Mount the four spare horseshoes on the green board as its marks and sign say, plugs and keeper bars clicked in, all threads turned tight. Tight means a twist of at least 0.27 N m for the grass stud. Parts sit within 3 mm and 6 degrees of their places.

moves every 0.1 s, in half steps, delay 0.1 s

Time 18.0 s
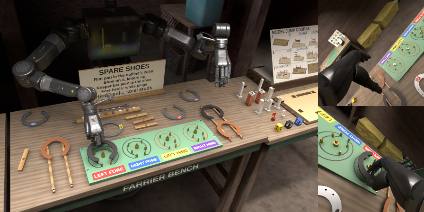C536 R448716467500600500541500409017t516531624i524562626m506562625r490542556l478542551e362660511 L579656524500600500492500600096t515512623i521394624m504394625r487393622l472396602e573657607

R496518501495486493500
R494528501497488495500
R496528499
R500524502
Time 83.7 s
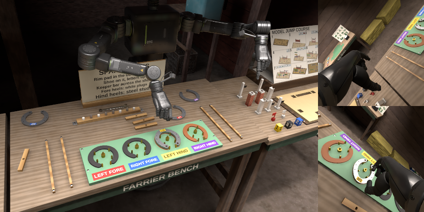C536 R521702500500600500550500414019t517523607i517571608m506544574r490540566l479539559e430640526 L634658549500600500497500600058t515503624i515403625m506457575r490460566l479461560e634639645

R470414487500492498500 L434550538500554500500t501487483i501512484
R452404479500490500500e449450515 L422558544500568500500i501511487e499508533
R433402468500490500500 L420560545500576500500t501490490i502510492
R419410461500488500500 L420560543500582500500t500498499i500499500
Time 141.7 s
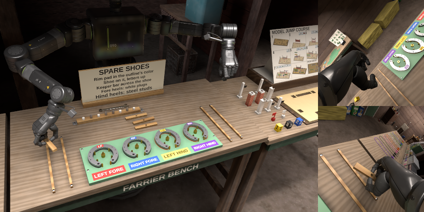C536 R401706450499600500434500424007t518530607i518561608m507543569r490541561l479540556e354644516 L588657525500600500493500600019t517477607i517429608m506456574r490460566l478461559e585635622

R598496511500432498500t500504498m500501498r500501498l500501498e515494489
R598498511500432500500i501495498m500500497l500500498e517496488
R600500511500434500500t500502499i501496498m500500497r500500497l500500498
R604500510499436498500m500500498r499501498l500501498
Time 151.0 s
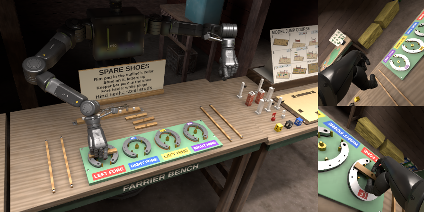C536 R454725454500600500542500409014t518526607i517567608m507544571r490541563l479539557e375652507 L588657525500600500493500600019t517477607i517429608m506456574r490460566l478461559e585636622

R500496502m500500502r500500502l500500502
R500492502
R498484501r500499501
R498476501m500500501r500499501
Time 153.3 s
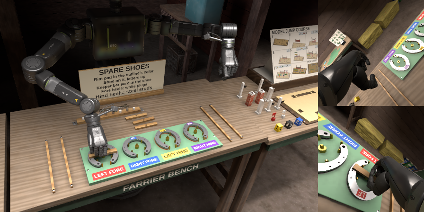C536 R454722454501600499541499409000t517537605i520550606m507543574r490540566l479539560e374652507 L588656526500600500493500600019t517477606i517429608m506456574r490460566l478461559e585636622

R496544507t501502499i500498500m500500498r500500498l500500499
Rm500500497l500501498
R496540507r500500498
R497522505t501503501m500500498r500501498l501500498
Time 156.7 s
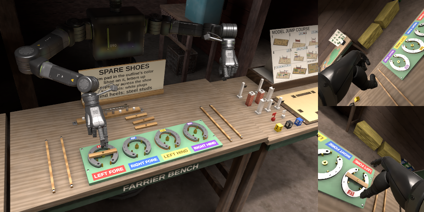C536 R454695454500600500542500409096t516489623i523604625m506604625r490540566l479539560e370639506 L588656525500600500493500600019t517477606i517429608m506456574r490460566l478461559e585635622

R504496517t500513501i501493500m500488500
R512496536t500516501i501490500m500488500
R523498561t500513500i500492499m500488500
R530498581t500513500i500491499m500488500
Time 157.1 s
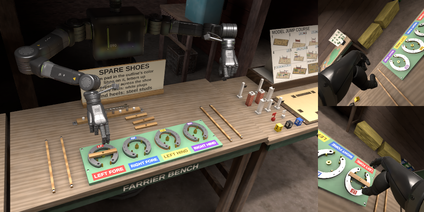C536 R456695459500600500542500409076t515503624i524593626m506594625r490540566l479539560e370639507 L588656525500600500493500600019t517477607i517429608m506456574r490460566l478461559e585635622

R540500604t500514500i500489500m500488500
R546500620t500513500i500488500m500488500
R552500631t500510500i500488500m500488500e542508485
R550498631t500509500i500488500m500488500e557506483
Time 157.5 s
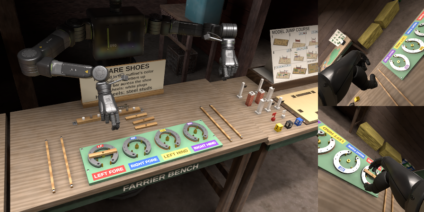C536 R464695480500600500542500409046t515519624i524580625m506578625r490540566l479539560e373641506 L588656525500600500493500600019t517477606i517429608m506456574r490460566l478461559e585635622

R550498631t500501500i500489500m500495500e572510482
R550500631t500502500i500495500m500495500e586516483
R550506631i500499500m500499500e601524489
R548514628t500510498i499497499m500494498r500500499l500500499e612530495
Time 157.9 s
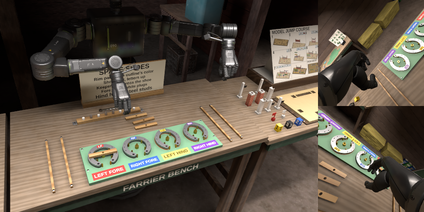C536 R475695506500600500541500409031t515523624i524569625m506569625r490540566l479539560e387644502 L588657525500600500493500600019t517477606i517429608m506456574r490460566l478461559e585636622

R546536620t500503500i500498500m500499500r499500500l501500500e612544505
R541560608t500507498i500495499m500496499r500500499l500500499e605560518
R528576581t500497501i500500501m500502501r500500501l500500501e577562524
R517582551e546556523
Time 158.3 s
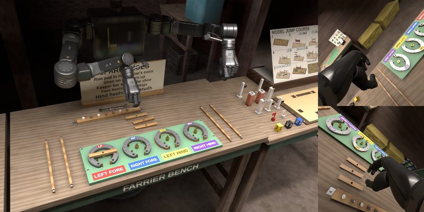C536 R484704529500600500542500409020t515530623i524565625m506565625r490540565l479539559e409652503 L588657525499600500493500600019t517477607i517429608m506456574r490460566l478461559e585635622

R506574526i500502500e520544519
R501558513e507532514
R497532503
hold
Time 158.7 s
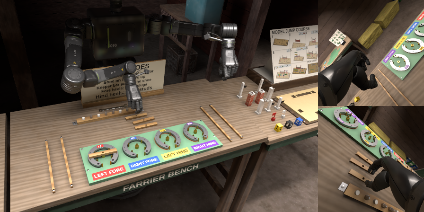C536 R486718534500600500542500409026t515526624i523567625m506568625r490540566l479539560e414661507 L588656525500600500493500600019t517477607i517429608m506456574r490460566l478461559e585635622

hold
hold
hold
R498506500
R498516501
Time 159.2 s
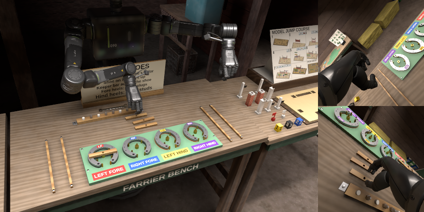C536 R486719534500600500542500409026t515526624i524567625m506568625r490540566l479539560e414662507 L588657525499600500493500600019t517477606i517429608m506456574r490460566l478461559e585635622

R496524501
R498524501498502500500
R498520501
R497518503
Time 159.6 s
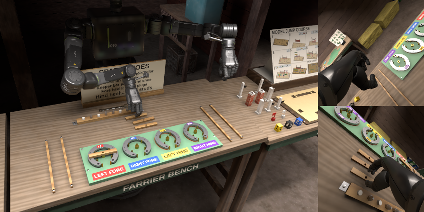C536 R486723534500600500541500409026t515526624i524567625m506568625r490540566l479539560e414664508 L588657525500600500493500600019t517477606i517429608m506456574r490460566l478461559e585635622

R495516505
R494516509
R494514509
R494510509e504502501
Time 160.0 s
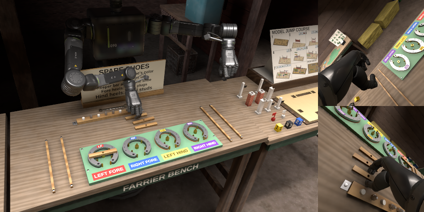C536 R486727535500600499541500409026t515526624i524567625m506568625r490540566l479539560e414667509 L588657525500600500493500600019t517477606i517429608m506456574r490460566l478461559e585635622

R495506505
hold
hold
R497500503
hold
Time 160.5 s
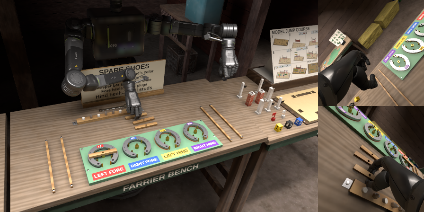C536 R485728536500600499541500409025t515528624i524567625m506568625r490540566l479539560e414667509 L588657525500600500493500600019t517477607i517429608m506456574r490460566l478461559e585635622

Rt500504500i500496500m500495500
Rt500504500
Ri500496500m500495500
Rt500501500i500501500m500499500
Rt501511497i499496499m500495498r500501498l500500499
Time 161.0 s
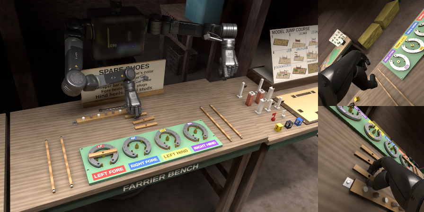C536 R485728536500600500541500409018t515531624i524563625m506563625r490540566l479539560e414667509 L588656525500600500493500600019t517477606i517429608m506456574r490460566l478461559e585635622

Rt503525490i498488496m500488494r500500497l501500497
Rt504536482i498482493m499482491r500500497
Rt504533484r500500497l501501497
Rr500500497
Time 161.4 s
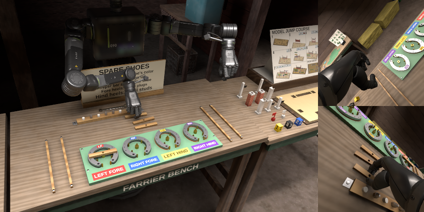C536 R485728536500600500541500409012t515535623i524562625m506561625r490540563l479539557e414667509 L588657525500600500493500600019t517477606i517429608m506456574r490460566l478461559e585635622

Rt503530486i497484494m499484492r500500497l500500498
R498492501t503526488i497486495m499486493r500500497l500500498
R498484500t502522491i498489496m500489495l500500498
R498468500t502519493i499490497m500490496r500501497l500501498
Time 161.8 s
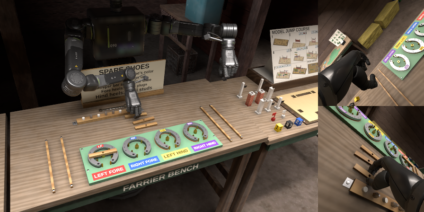C536 R485728536500600499541500409012t515535623i523562625m505561624r490540560l479540554e414667509 L588657525500600500493500600019t517477606i517429608m506456574r490460566l478461559e585635622

R498454500t501517494l500501498
R497438493t501516494i499491497m500491496l500501498
R499428477t501515495i499492498m500492497r499501499l500501498e494456480
R503428451e481444475
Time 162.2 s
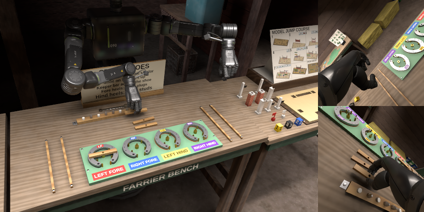C536 R485718535500600499541500409013t515534623i523562625m506561625r490541557l478541552e414664508 L588657525500600500493500600019t517477606i517429608m506456574r490460566l478461559e585635622

R505436417t501517494i499491497m499491496r500501499e463442475
R507454391r500501499e450450478
R508472377i499492497e450460484
R509484373t502518494r500501499e457468490
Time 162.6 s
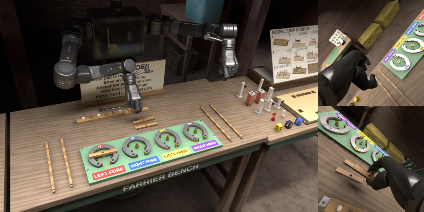C536 R487707517499600500541500409013t515534624i523562625m506561625r490542556l478542551e408653503 L588657525500600500493500600019t517477607i517429608m506456574r490460566l478461559e585635622

R509492373t502519493i499491497m500490496e466478494
R509500373t502520493e474484496
R509506375e488490497
R507512382e496496499
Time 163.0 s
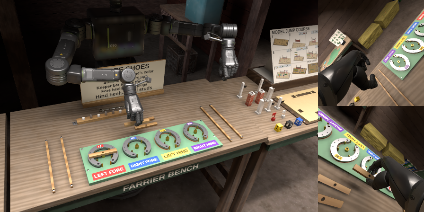C536 R489707492499600500541500409013t515534624i524562625m507561625r490543556l478542551e401648502 L588657525500600500493500600019t517477606i517429608m506456574r490460566l478461559e585635622

R505522399t502518493e504504501
R503530427e510510502
R502536455t502517494i499492498m499491496
R500530482
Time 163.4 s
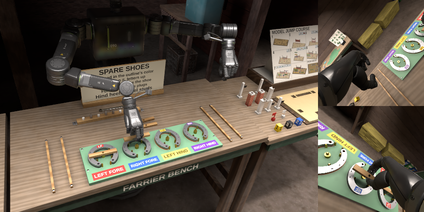C536 R491711473500600500541500409013t515534624i524562625m507562625r490543556l478542551e402648502 L588657525500600500493500600019t517477607i517429608m506456574r490460566l478461559e585635622

R499516494
hold
Rt501516495
hold
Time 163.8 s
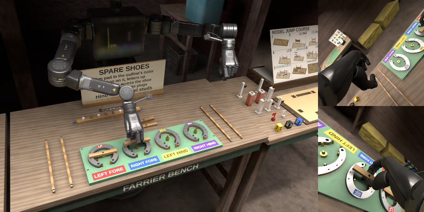C536 R491714471500600499541500409013t515534624i524562625m506562625r490543556l478542551e403650502 L588656525500600500493500600019t517477607i517429608m506456574r490460566l478461559e585635622

Rt501515495i499493497m499492496
R497504503500496498500t501514495m499493497
R497512503500494498500i499494498
R495518503t502516495i499493498m500492497
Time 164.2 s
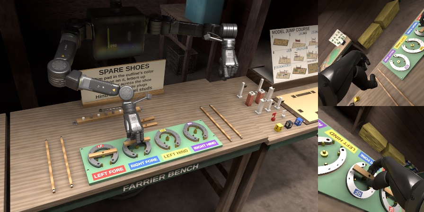C536 R491715471500600500542500409013t515533624i524562624m506561625r490543556l478542551e402650502 L588657525500600500493500600019t517477606i517429608m506456574r490460566l478461559e585635622

R496520501t502520493i498491497m500490496
R498516501t502521492i498490497
R498510501t502520493
R498504501t502519493
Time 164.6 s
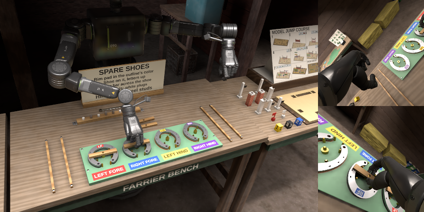C536 R491719471500600500543500410013t515534624i523562625m506561625r490543556l478542551e402653503 L588657525500600500493500600019t517477607i517429608m506456574r490460566l478461559e585635622

hold
Rt502517494i499491497m499491496
Rt502516494
Ri499492497
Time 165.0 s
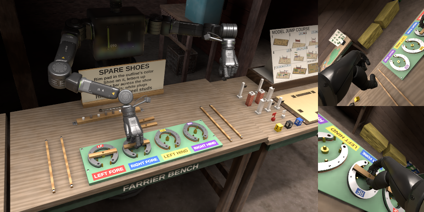C536 R491720471500600500543499410013t515534624i523562625m506561625r490543556l478542551e402653503 L588657525500600500493500600019t517477607i517429608m506456574r490460566l478461559e585635622

Rt501508498i500496499m500496499
R498500501t499500500i500499500m501500500
R498498501t500499500i500501500m500501500
R497494503t500499500i500502500m500501500
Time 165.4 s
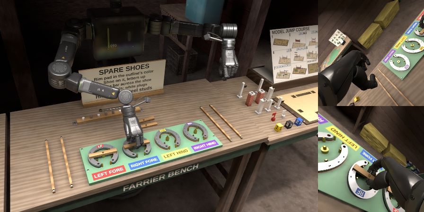C536 R491720471500600500543500410015t515532624i523563625m506562625r490543556l478542551e402653503 L588657525500600500493500600019t517477606i517429608m506456574r490460566l478461559e585635622

R498486501t500498500i500502500m500502500
R498478501t500498500i500502500m500503500
R498478501t500498500
R498486501t500497500r500499504l500499503
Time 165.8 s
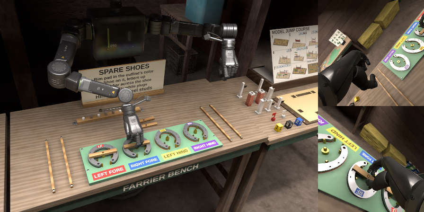C536 R491717471500600500543500410020t515530624i523566625m506565625r490543556l478542551e402652503 L588657525500600500493500600019t517477606i517429608m506456574r490460566l478461559e585635622

Rr500499503
Rt500498500r500498506l501498506
Rr500499504
Rt500502500i500498500m500497500r500499506l501499505
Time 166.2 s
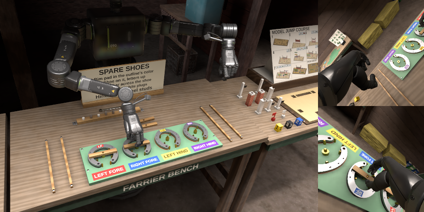C536 R491716471500600500543500410024t515528624i523566625m506566625r490541561l479540556e402652502 L588657525500600500493500600019t517477606i517429608m506456574r490460566l478461559e585635622

R499498498t500504500i500496500m500495500
R501496496502500500500m500495500
Rt500504500i500496500m500495500
Rt500503500i500496500m500495500
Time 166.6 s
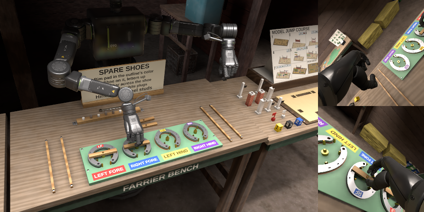C536 R491716471500600500543500410016t515531624i523562625m506561625r490540565l479539559e402652502 L588657525500600500493500600019t517477606i517429608m506456574r490460566l478461559e585635622

Rt500503500i500496500m500495500
Rt500503500i500496500m500495500
R496502501t500503500i500496500m500495500
R496504501t500504500i500495500m500495500
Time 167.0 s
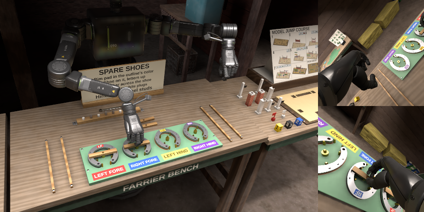C536 R491716471500600501543500410006t515535624i524558625m506555626r490540566l479539559e402651502 L588657525500600500493500600019t517477607i517429608m506456574r490460566l478461559e585635622

R496514501t500504500i500495500
R497522503t500504500i500495500e506506501
R494530507t500504500
R494538509t500505500
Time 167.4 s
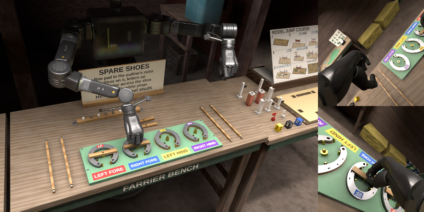C536 R491717470501600500543499410000t515538624i524552626m506550625r490540566l479539559e403652503 L588656525500600500493500600019t517477607i517429608m506456574r490460566l478461559e585635622

R492544508t501506498i499496499m500497499
R492548506t502517493i498491496m499492496r500500498l500500498
R492550506t504526488i496486494m499488493r500500497
R492546506t504529486i496485493m499489493l501500497
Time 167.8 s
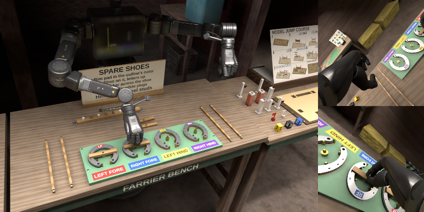C536 R491717471502600499543498410000t514540624i523551625m505548624r490540564l479539558e403652503 L588656526500600499493501600019t517477607i517429608m506456574r490460566l478461559e585635622

R492528500r500500497
R493512496t506526488m501489494r500500497l501501498
R491508496t506522491i501491496m501492495r500500497l500500498
Rt506523490i501491496m500491495r500500497l500500498
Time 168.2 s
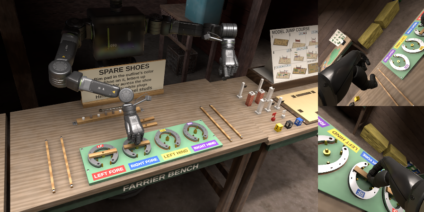C536 R492718472501600500544500410000t513541623i519547624m506548624r490540561l479540555e403652503 L588657526499600500493500600019t517477607i517429608m506456574r490460566l478461559e585636622

Rt504525489i500490496l500500498
R496508499t503526488r500501498l500501498
Ri497490495m497490494l500501498
R496504499t503523489i496493496m497492495l500500499
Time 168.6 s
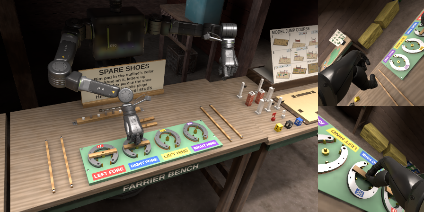C536 R491717471500600501543500410000t515542624i524546624m508548624r491541558l479540553e403652503 L588656525500600500493500600019t517477606i517429608m506456574r490460566l478461559e585635622

R497498497t501508496i498504500m499502499r500499502l500500502
R497490495t501490500i499516501m501515501r500499506l500499506
R497480497t501483501i502516501m502518501l500499505
R498468508t500483502i502515501m501515501
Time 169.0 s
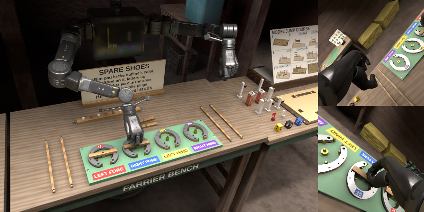C536 R491717471500600501543501410002t515540623i523556625m506557624r491540562l478539556e403652502 L588657525499600500493500600019t517477607i517429608m506456574r490460566l478461559e585636622

R500458518i500508501m500507501r500500502l500500502e499478496
R505460538r500500502e501480496
R512468562i499501500e507486497
R516482588500500500500r499500501l501500501e518500500
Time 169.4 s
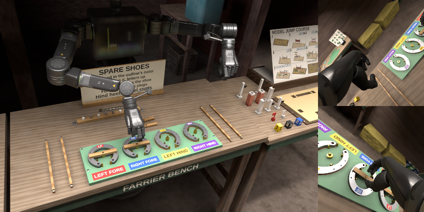C536 R492709476500600500543500410026t515526624i524567626m506567625r491540565l478539559e402648502 L588656525500600500493500600019t517477607i517429608m506456574r490460566l478461559e585635622

R522486610500502500500e533502501
R523496622500504500500r500500501
R524506627
R521520614
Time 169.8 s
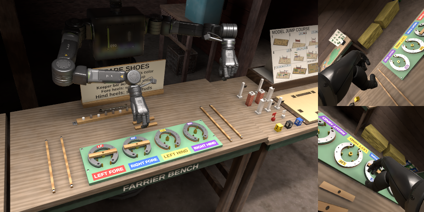C536 R497708497501600500542500409027t515526624i524567626m506567625r490540566l479539560e407649502 L588657525499600500493500600019t517477606i517429608m506456574r490460566l478461559e585635622

R516534592500502500500
R510544564e538530515
R504544536
R500532516
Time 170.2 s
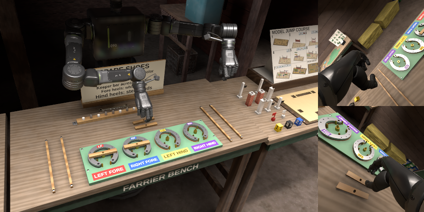C536 R500715514500600500541500409027t515526624i524567626m506567625r490540566l479539560e416656505 L588657525500600500493500600019t517477606i517429608m506456574r490460566l478461559e585635622

R499516506
hold
R498498500
hold
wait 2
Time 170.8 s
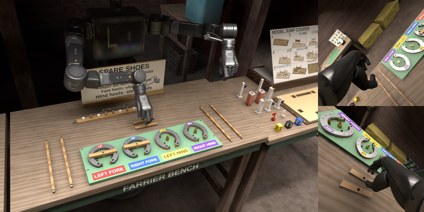C536 R500718515500600500541500409027t515526624i524567626m506567625r490540566l479539560e418658506 L588657525500600500493500600019t517477606i517429608m506456574r490460566l478461559e585635622

R498508501
R498518501
R498526501
R498526501
R498522501
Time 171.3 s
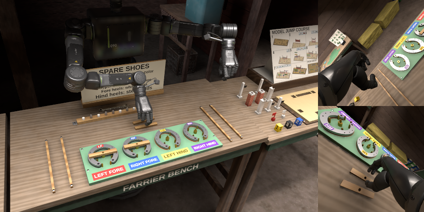C536 R500722515500600500541500409027t515526624i524567626m506567625r490540566l479539560e418660507 L588657525500600500493500600019t517477606i517429608m506456574r490460566l478461559e585635622

R497516503500500500500
R497514505
R494516509
R493514511
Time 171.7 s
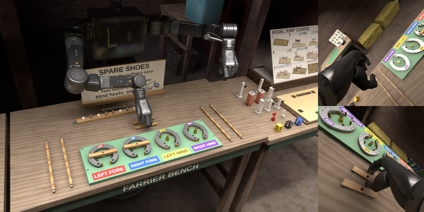C536 R500726516500600500541500409027t515526624i524567626m506567625r490540566l479539560e418662508 L588657525500600500493500600019t517477606i517429608m506456574r490460566l478461559e585635622

R494512509
hold
hold
hold
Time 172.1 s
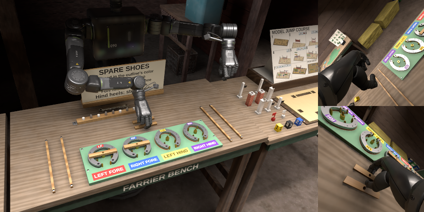C536 R500728517500600500541500409027t515526624i524567626m506567625r490540566l479539560e418664508 L588656525500600500493500600019t517477607i517429608m506456574r490460566l478461559e585635622

Rt500505500i500494500m500495500
hold
Rm500495500
Rt501507498i499495498m500496498
Rt503523492i498487496m499489495r500500498l500500498
